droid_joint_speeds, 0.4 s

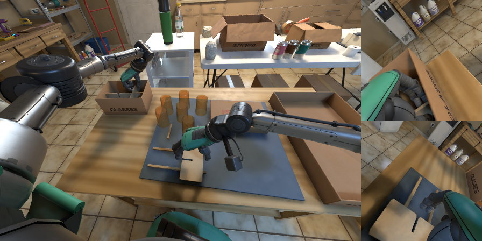R joints 88 29 -95 113 90 -49 -23, 345 81 50, 0 0 -100, -20 98 0, 84, tips 14 -3 124, 24 96 125, 7 97 125, -10 40 66, -22 39 59. L joints 96 40 -100 49 61 -95 117, 612 478 73, 2 3 -100, 28 -96 -2, 16, tips 15 -31 125, 24 -63 126, 6 -62 126, -10 -40 65, -22 -39 59. Torso joints 208. Base. Head 20 40. Camera 151 29 473, 60 26 -75, 34 -94 -6

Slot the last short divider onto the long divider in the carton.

[0.00, 0.00, 0.00, 0.00, 0.00, 0.00, 0.00, 0.13, 0.000, 0.000, 0.000, 0.000, 0.000, 0.000, 0.000, 0.000, 0.000, 0.000, 0.000, 0.000, 0.000, 0.000, 0.000, 0.11, 0.04, 0.04, 0.07, -0.02, -0.12, -0.05, 0.82, 0.000, 0.000, 0.000, 0.000, 0.000, 0.000, 0.000, 0.000, 0.000, 0.000, 0.000, 0.000, 0.000, 0.000, 0.000, 0.000, 0.000, 0.000, 0.000, 0.00, 0.00]
